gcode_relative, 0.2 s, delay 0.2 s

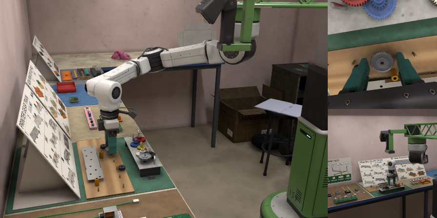R 812 34 37, 0 0 -100, -19 98 0, 54. Base. Camera 806 1259 626, -15 -93 -34, -99 15 2

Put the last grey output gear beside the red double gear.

G91 G1 X0.0 Y0.0 Z-0.5 A0.0 B0.0 C0.0 S14.1
